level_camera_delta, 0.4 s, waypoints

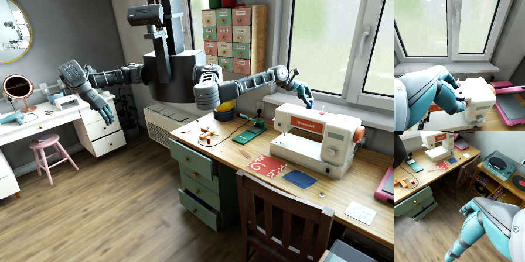R -471 404 993, -25 87 42, 82 43 -39, 96, tips 15 -12 123, 21 106 124, 4 106 125, -13 107 122. L 496 464 1063, 46 80 -39, -64 0 -76, 13, tips 14 -27 124, 15 -65 125, 7 -44 66, -10 -42 59. Base. Camera 1616, -4 47 88, 100 9 0

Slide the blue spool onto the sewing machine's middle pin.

R500500501500500500500i500500500r500500500 L500500501500500500487t500495499i500505499m500500500r500500500 B508520586
